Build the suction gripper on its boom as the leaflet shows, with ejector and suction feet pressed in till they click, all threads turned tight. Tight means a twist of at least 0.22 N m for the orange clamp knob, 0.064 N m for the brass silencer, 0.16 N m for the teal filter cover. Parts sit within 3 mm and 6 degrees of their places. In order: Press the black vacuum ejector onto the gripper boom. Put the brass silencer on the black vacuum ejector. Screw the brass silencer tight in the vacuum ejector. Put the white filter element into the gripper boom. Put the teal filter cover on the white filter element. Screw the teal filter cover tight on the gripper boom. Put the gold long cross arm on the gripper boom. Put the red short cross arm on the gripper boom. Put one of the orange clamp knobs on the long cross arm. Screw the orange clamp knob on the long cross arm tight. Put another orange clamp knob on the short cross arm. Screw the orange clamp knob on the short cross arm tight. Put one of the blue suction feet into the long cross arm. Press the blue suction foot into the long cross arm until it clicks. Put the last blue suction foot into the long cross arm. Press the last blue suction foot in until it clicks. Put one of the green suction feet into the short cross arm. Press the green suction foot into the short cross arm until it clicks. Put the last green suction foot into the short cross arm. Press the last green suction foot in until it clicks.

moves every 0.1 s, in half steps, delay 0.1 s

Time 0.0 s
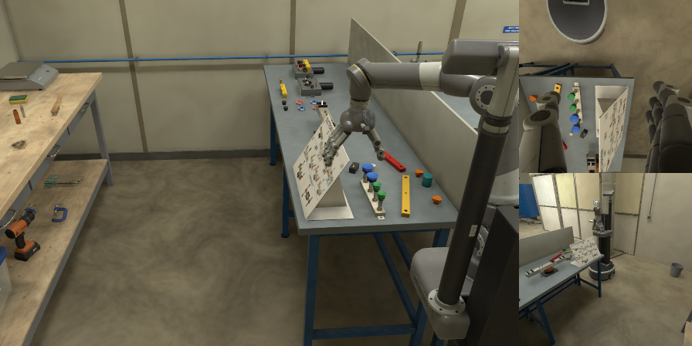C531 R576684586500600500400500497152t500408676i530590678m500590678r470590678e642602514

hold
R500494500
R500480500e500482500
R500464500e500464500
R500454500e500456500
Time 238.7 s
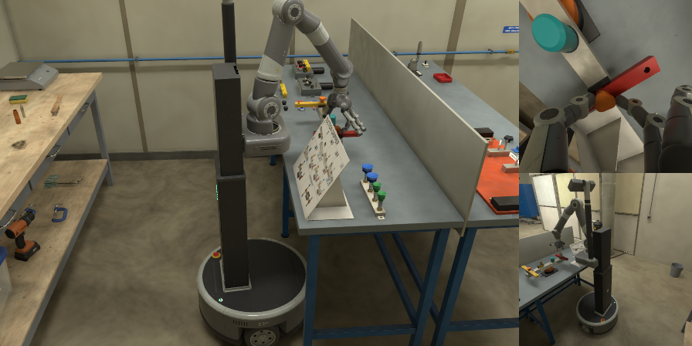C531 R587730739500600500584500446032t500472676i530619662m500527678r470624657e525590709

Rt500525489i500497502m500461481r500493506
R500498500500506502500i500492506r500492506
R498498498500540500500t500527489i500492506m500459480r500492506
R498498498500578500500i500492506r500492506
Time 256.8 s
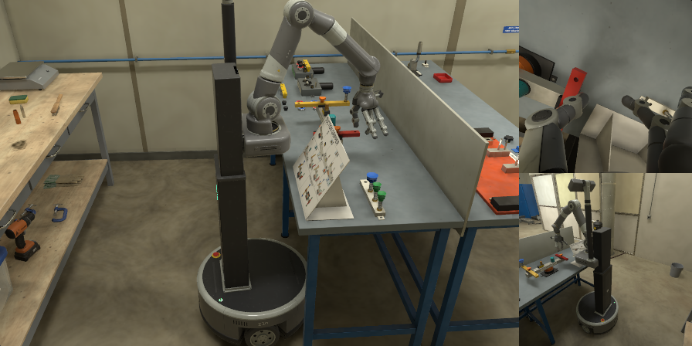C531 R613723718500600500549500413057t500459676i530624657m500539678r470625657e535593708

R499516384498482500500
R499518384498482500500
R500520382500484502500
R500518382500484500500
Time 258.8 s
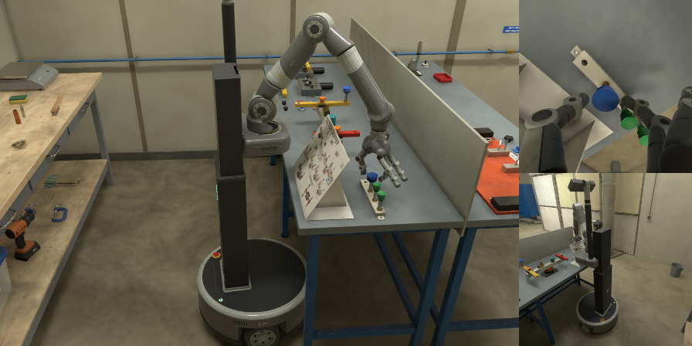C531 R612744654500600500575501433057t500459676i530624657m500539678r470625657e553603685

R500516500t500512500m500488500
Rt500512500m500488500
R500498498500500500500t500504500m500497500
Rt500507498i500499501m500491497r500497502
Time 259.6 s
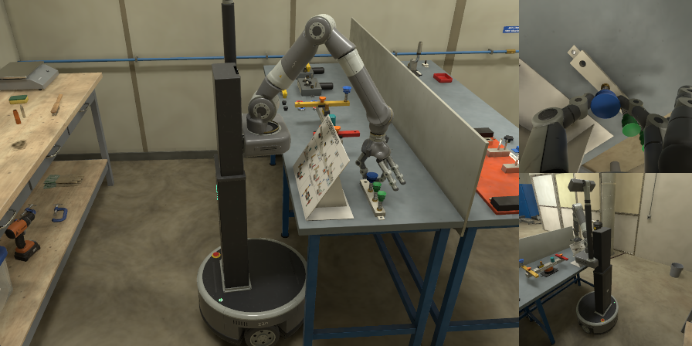C531 R612746654500600500575500434035t500470675i530619662m500528677r470618662e554603685

R500496500i500492506r500492506
R500476500i500492505r500492505
R497454506i500492505r500492505
R488448532m500465485r500492505
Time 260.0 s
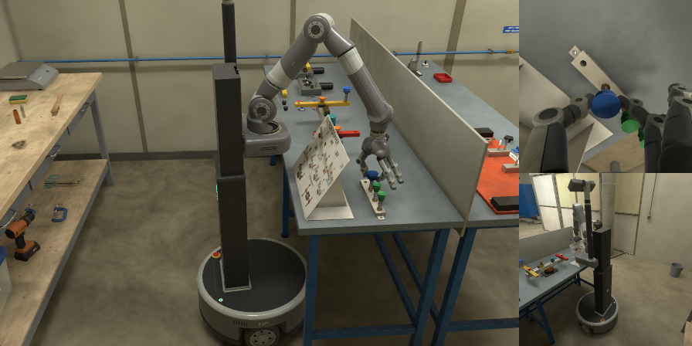C531 R612741654500600500575499434035t500470675i530607670m500528677r470607670e551601686

R480450565i500494504r500492505
R473450589i500494503r500492504
R469446600
R466446604500502502500
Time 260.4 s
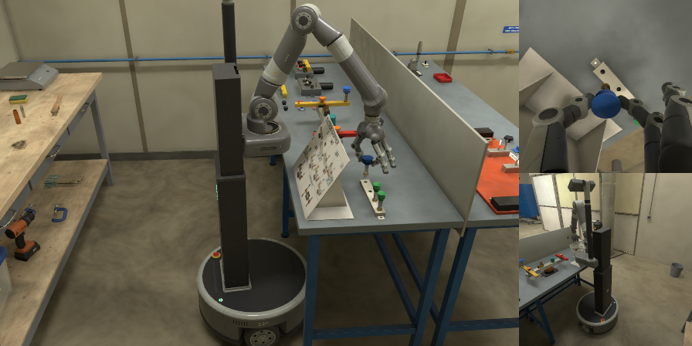C531 R606730672501600499575499434035t500470675i530600674m500528677r470598675e537593694

R466448604i500497501r500497501
R466448604i500496502
R466448604502500500500
R466448604
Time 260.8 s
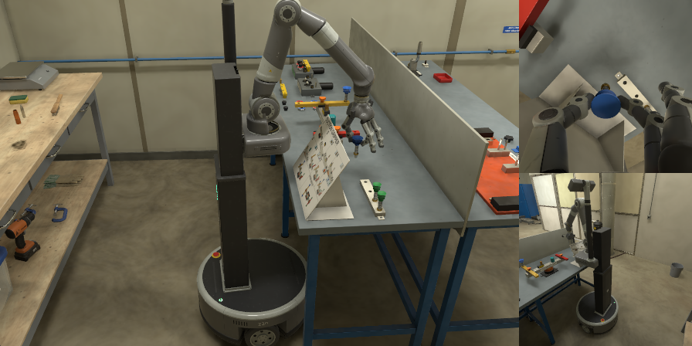C531 R599718695501600499574498433035t500470675i530597676m500528677r470595676e520588698

R468446606500502502500
R468446606
R468448606
R466452606502500500500
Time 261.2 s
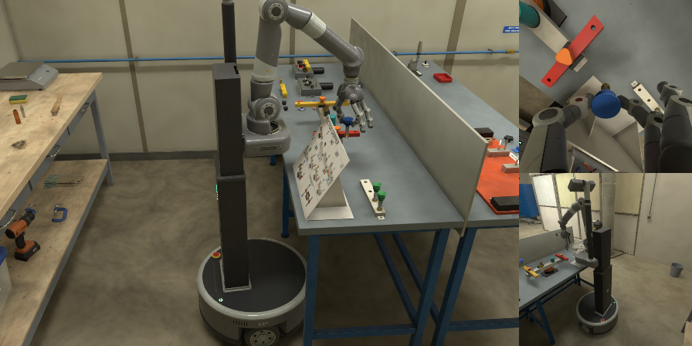C531 R592708715501600498573498432035t500470675i530596676m500528677r470595676e510587698

R466456607
R465462609
R465470611500502502500
R462478613
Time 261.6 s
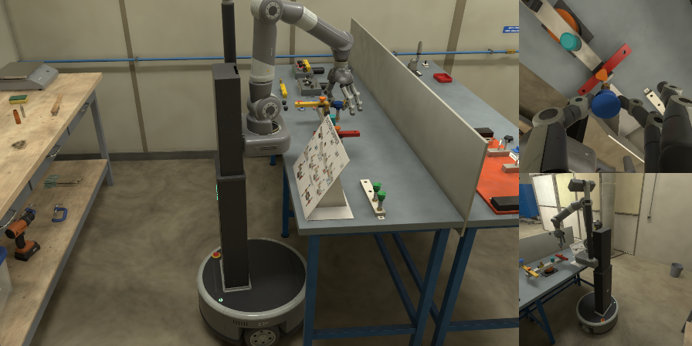C531 R583698741502600498573497431035t500470675i530596676m500528677r470595676e504587699

R460484615
R459492612502500500500
R459500612
R459510612502502500500
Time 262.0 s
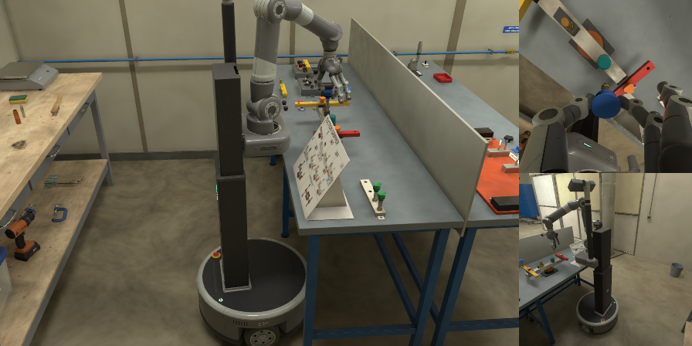C531 R574696767502600497572497431035t500470675i530596676m500528677r470595676e509587705

R459516612
R457522612
R457524610
R457526608502502498500
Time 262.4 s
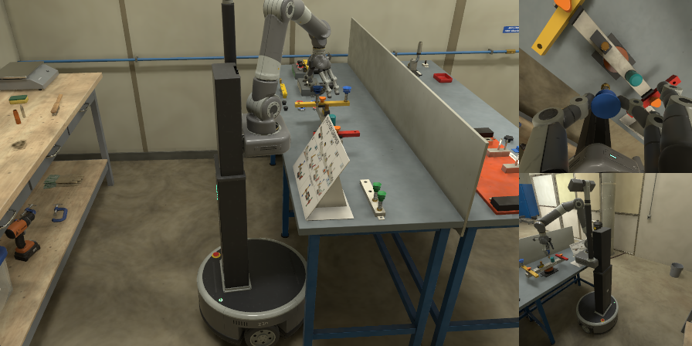C531 R565700791501600497572497430035t500470675i530596676m500528677r470595676e518590716

R457528608
R457528610
R459526608502500500500
R460526606502502500500
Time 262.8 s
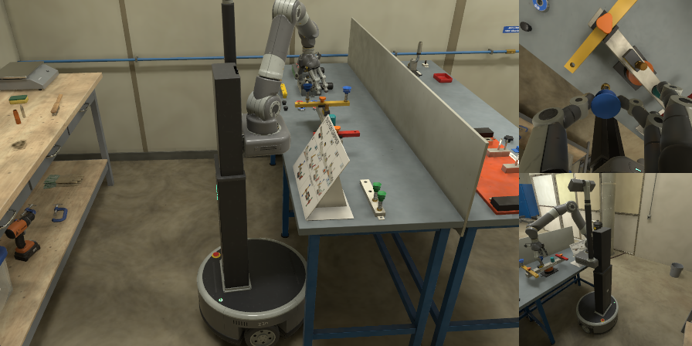C531 R555706816502600497571496429035t500470675i530596676m500528677r470595676e526597732

R463528601
R472528572
R486528542
R497516516
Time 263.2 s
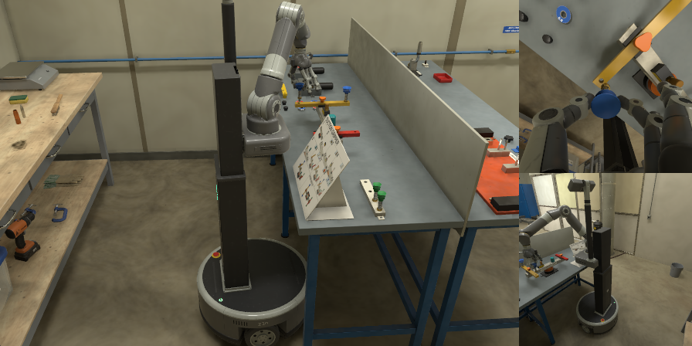C531 R548713832502600497570496429035t500470675i530596676m500528677r470595676e529604745

R502504502
hold
hold
hold
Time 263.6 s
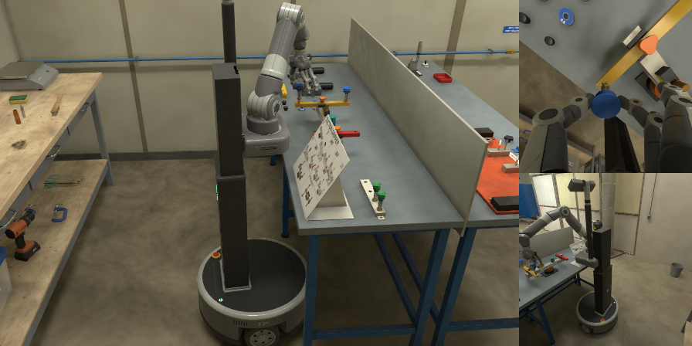C531 R549713833502600498570497429035t500470675i530596676m500528677r470595676e529604746

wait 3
R502500498
R502502500502500500500
R500504500502500502500
R500504500502500502500
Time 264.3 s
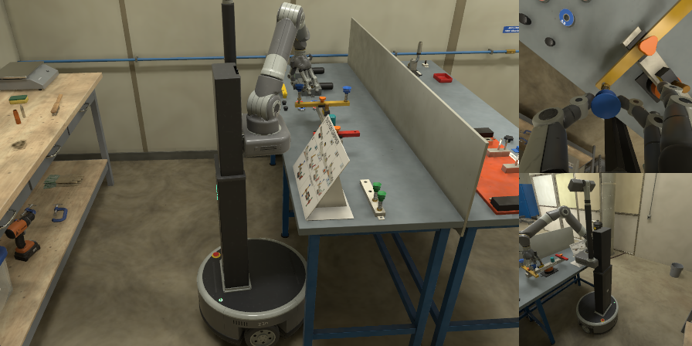C531 R549714833502600499570498429035t500470675i530596676m500528677r470595676e529604745

R500506500
R500508500
R500510500
R500510500
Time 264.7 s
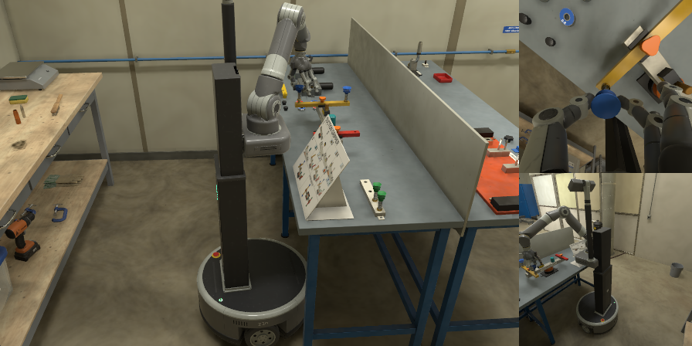C531 R549715833501600499570499429035t500470675i530596676m500528677r470595676e530605745

R500500500
hold
hold
R500500498
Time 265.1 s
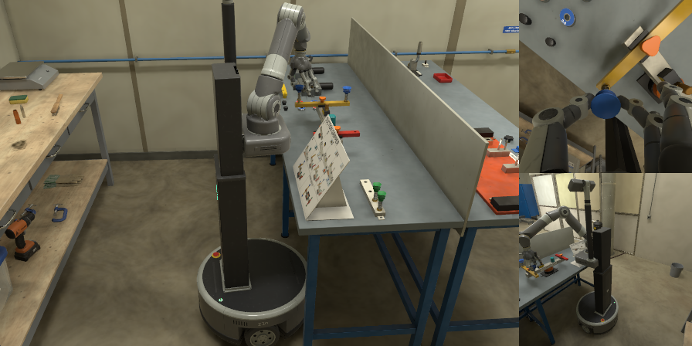C531 R549715833501600499570499429035t500470675i530596676m500528677r470595676e530605746

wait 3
R500502498
hold
R500504500
R500504500
R500502498
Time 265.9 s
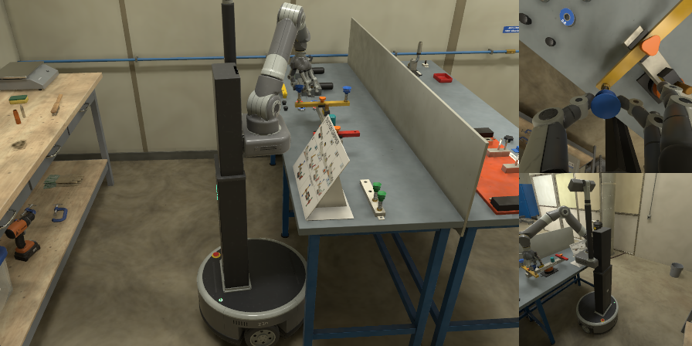C531 R549715833501600499570499429034t500470675i530596676m500528677r470595676e530605746

R500500498
R500500500
R500500502
R502498500
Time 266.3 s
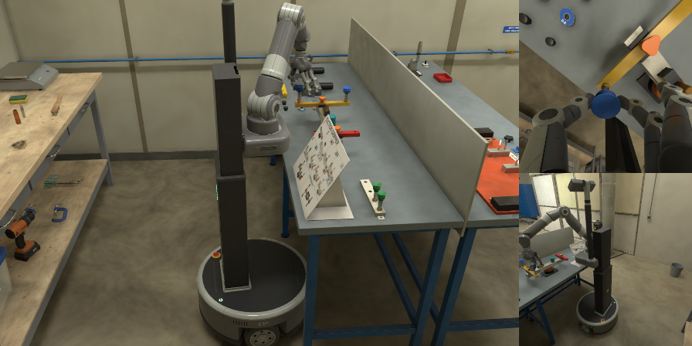C531 R549715833501600499570499429035t500470675i530596676m500528677r470595676e530605745

hold
R502502498
hold
R500504500
R500506500
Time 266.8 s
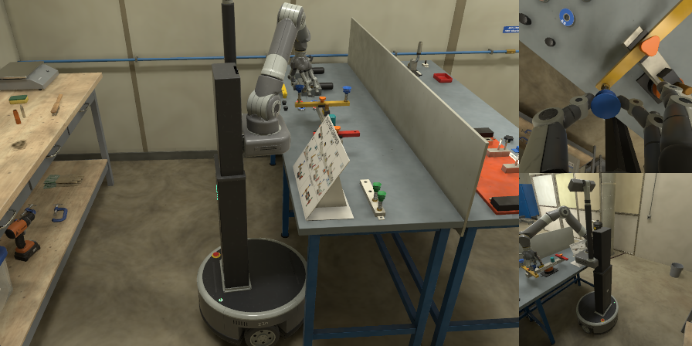C531 R549715833501600499570499429035t500470675i530596676m500528677r470595676e530605746

hold
R498504498
R499500496
hold
hold
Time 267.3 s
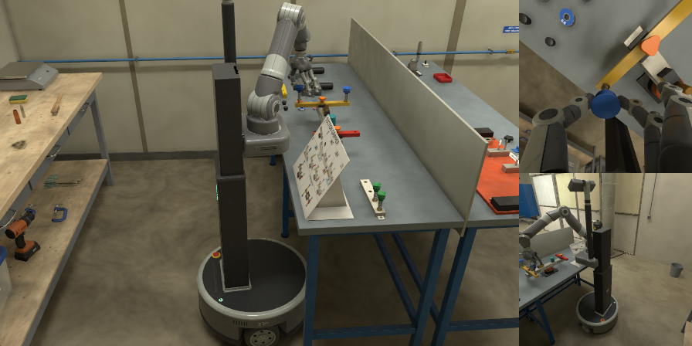C531 R549715832501600499570499429035t500470675i530596676m500528677r470595676e530604745

R496498499
R498500500
R500502502
R500504500
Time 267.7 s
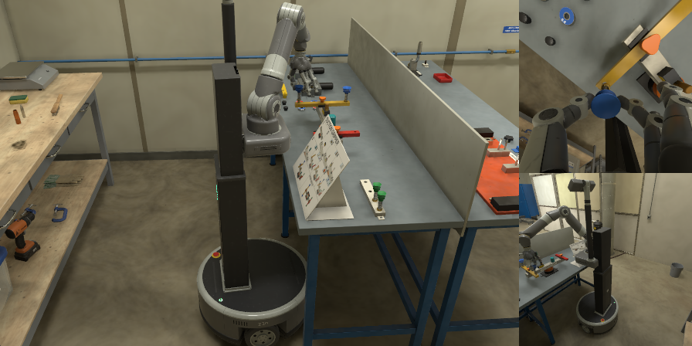C531 R549715832501600499570499429035t500470675i530596676m500528677r470595676e530604745

R500504500
hold
hold
R500500500
R498500502
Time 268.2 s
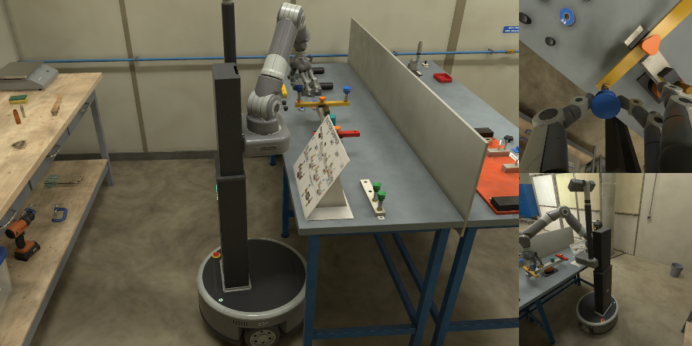C531 R549715833501600499570499429035t500470675i530596676m500528677r470595676e530605745

hold
R502498502
R502498500
R500500498
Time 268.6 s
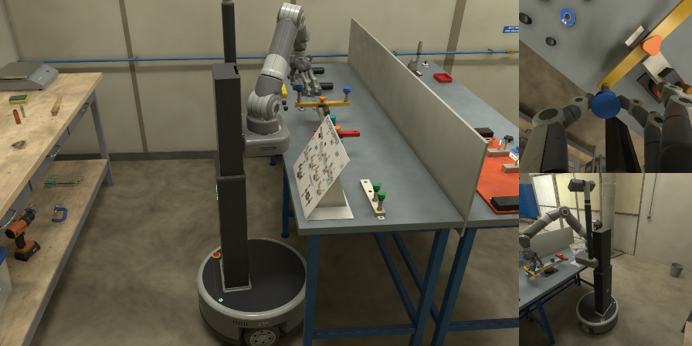C531 R549715833501600499570499429035t500470675i530596676m500528677r470595676e530605746

R498504498
R498504500
R500504500
R500504500
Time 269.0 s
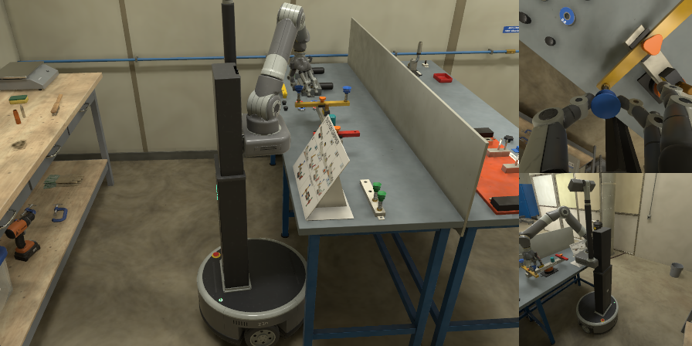C531 R548716833501600499570499429035t500470675i530596676m500528677r470595676e530605746

R500504500
R500504500
R500504498
R500504498
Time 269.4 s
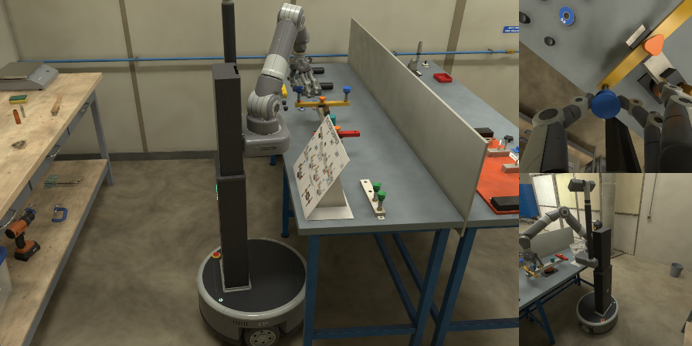C531 R548717833501600499570499429035t500470675i530596676m500528677r470595676e530605746

R500504500498500500500
R500504500
R500506500
R500506498
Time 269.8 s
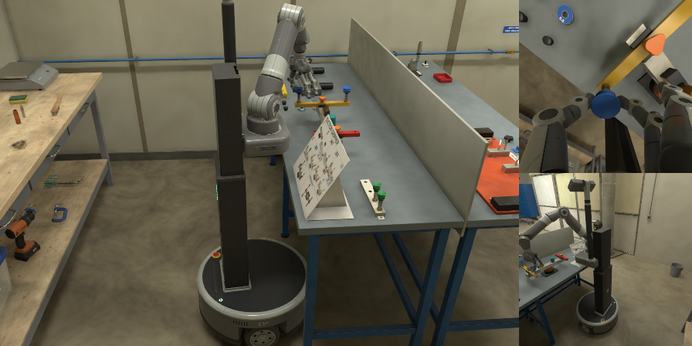C531 R548718833501600498570498429035t500470675i530596676m500528677r470595676e530606747

R500504498
R500504500
R500506500
hold
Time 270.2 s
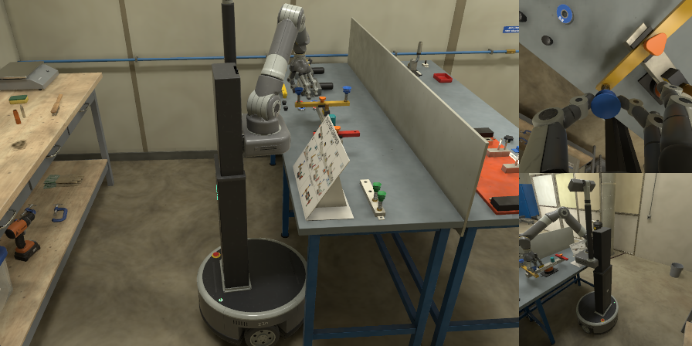C531 R548719833501600498570498429034t500470675i530596676m500528677r470595676e530606747

R500508500
hold
R500506498
R500504498t500523491i500499500m500466486
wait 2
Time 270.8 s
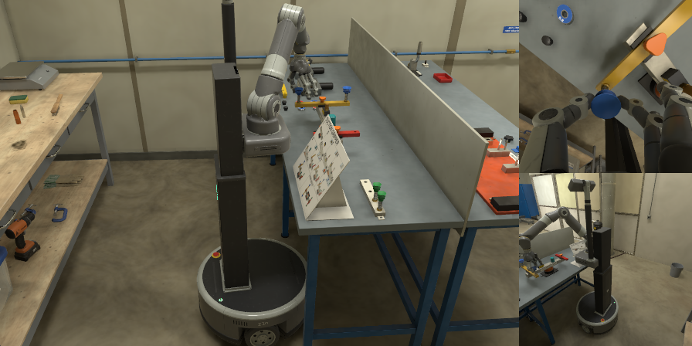C531 R548719833501600498570498429034t500471675i530595676m500528677r470595676e530606747

R500500500500500500500
hold
R500500500
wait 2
Rt500513496m500480494
Rt500501500m500498500
Rt500499500m500501500
Rt500497500m500502500
Rt500497500m500502500
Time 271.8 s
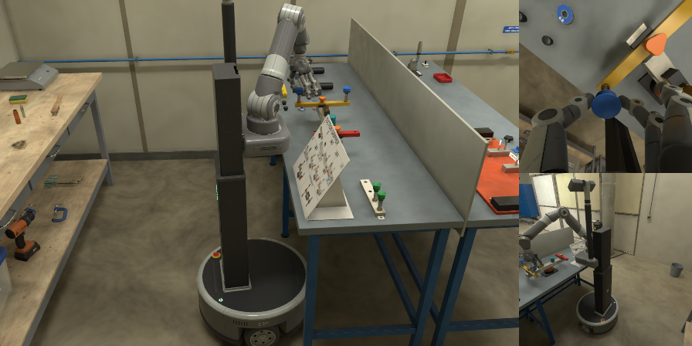C531 R548719833501600498570498429039t500469675i530595676m500531678r470595676e530606747

Rt500492500i500507497m500506500r500507497
Rt500491500i500517491m500508500r500518490
R500496500i500517490m500506500r500520488
R500480498i500516489r500518488
R500464498502500500500t500504500i500516488m500495500r500515489
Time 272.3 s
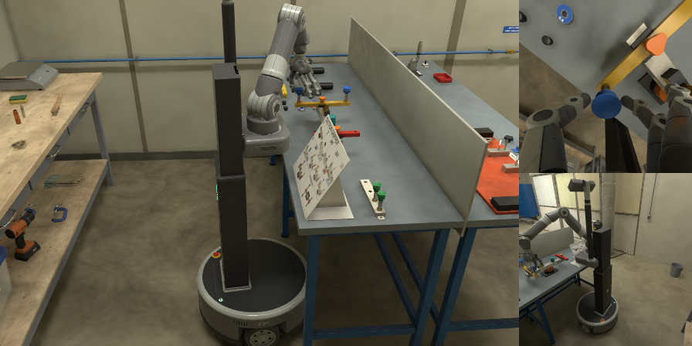C531 R548718833501600498570498429055t500460675i530610668m500539678r470612666e530605747

R501458496t500511500m500488500r500510492
R503462496502500502500i500507494m500488500
R502478498t500511500m500488500
Rt500511500m500488500
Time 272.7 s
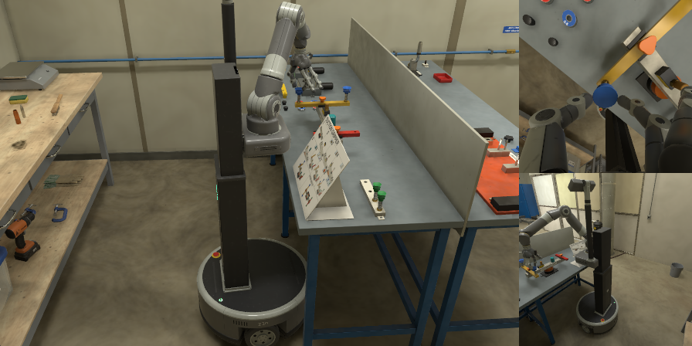C531 R549710832500600500570500429036t500469675i530624658m500528678r470623659e529603743

Rt500511500m500488500
Rt500510500m500495500
Rt500504501m500495500
Rt500504500
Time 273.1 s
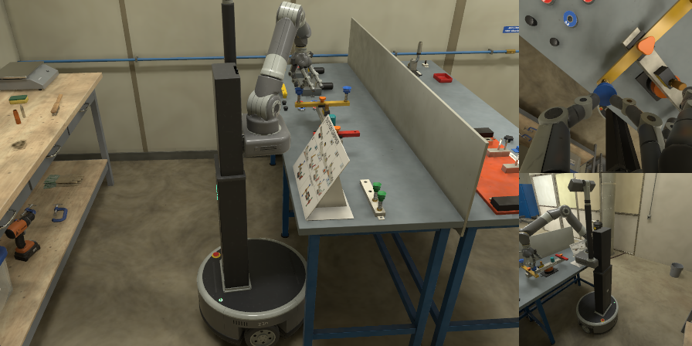C531 R549710832500600500570500429014t500479675i530624657m500517678r470622660e529603743

Rt500501499i500499501m500495498r500502498
Rt500502500i500501500m500499500r500503497
R500506500t500503499i500499501m500496498r500502498
R500510500t500506498i500494505m500492497r500499500
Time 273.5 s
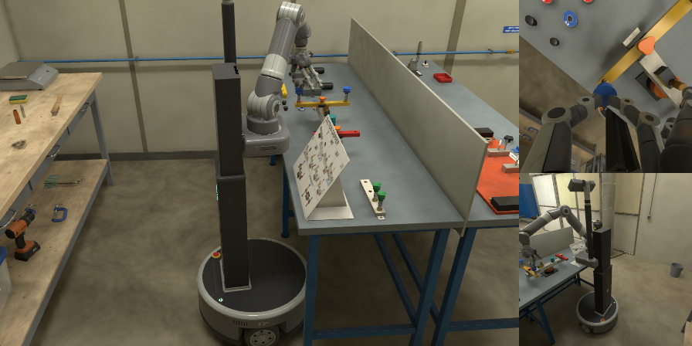C531 R549710833500600500570500429008t500482675i530625657m500514677r470621660e529603744

R500512498t500499500i500500501m500501500r500504496
R500512498t500499501m500504502r500503497
R502516498t500498502r500507494
R502520498t500498502
